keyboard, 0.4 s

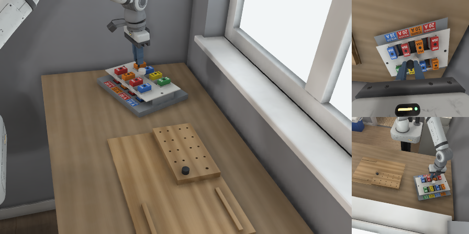R -91 626 1252, 8 100 5, -52 0 85, 19. Camera 776, 4 57 82, 100 -7 0

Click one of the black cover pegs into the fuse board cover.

> a45 f10 w81 q6 x19
